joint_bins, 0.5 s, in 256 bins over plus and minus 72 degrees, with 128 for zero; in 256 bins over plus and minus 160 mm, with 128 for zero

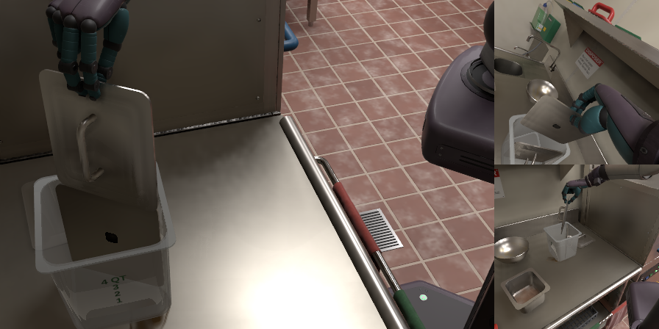R joints -38 37 -4 66 -118 -57 95, 486 501 370, -2 35 -94, -5 93 35, 1, tips 15 40 124, 23 56 125, 7 56 125, -10 42 56, -22 42 51. Torso joints 810. Camera 36 931 784, 36 -65 -68, -87 -48 0

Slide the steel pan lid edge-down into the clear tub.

128 128 128 127 127 127 129 0 128 128 128 128 128 128 128 128 128 128 128 128 128 128 128 128
